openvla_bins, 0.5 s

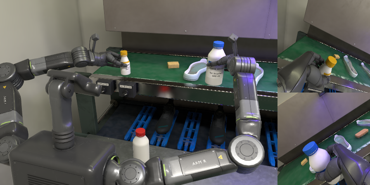R 326 -127 1132, -54 3 84, 80 -30 52, 64, tips 16 6 124, 20 84 125, 4 85 125, -13 84 122, -28 81 109. L -67 -139 1271, 91 36 22, 4 45 -89, 38, tips 16 -18 124, 21 -70 125, 3 -72 125, -12 -69 122, -27 -88 109. Camera 854, -4 -89 -45

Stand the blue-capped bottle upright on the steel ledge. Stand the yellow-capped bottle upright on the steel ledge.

76 190 98 126 93 109 130 128 128 128 128 128 128 128 128 128 128 128 128 128 128 128 86 184 71 131 185 157 61 127 128 128 128 128 128 128 128 128 128 128 128 128 128 128
